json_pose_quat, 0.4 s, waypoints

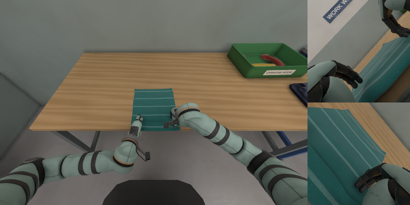R 445 -101 15, -9 0 -100, 99 9 -9, 40, tips 13 13 105, 17 66 105, 3 65 105. L 420 66 17, 54 -7 -84, -83 11 -54, 48, tips 13 -9 105, 18 -70 105, 3 -70 105. Base. Head 0 43. Camera 151 0 541, 62 0 -78, 0 -100 0
{"right": {"position": [0.445, -0.101, 0.015], "rotation": [0.031, -0.673, -0.739, 0.030], "gripper": 0.040, "thumb": [0.013, 0.013, 0.105], "index": [0.017, 0.066, 0.105], "middle": [0.003, 0.065, 0.105]}, "left": {"position": [0.420, 0.066, 0.017], "rotation": [0.188, -0.632, 0.721, -0.212], "gripper": 0.048, "thumb": [0.013, -0.009, 0.105], "index": [0.018, -0.070, 0.105], "middle": [0.003, -0.070, 0.105]}, "base": [0.000, 0.000, 0.000], "head": [-0.001, 0.752]}

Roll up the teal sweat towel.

{"right": {"rotation": [0.032, -0.673, -0.739, 0.030], "gripper": 0.041, "thumb": [0.013, 0.012, 0.105], "index": [0.018, 0.066, 0.105], "middle": [0.003, 0.066, 0.105]}, "left": {"position": [0.426, 0.066, 0.031], "gripper": 0.049, "index": [0.018, -0.071, 0.105], "middle": [0.004, -0.070, 0.105]}}
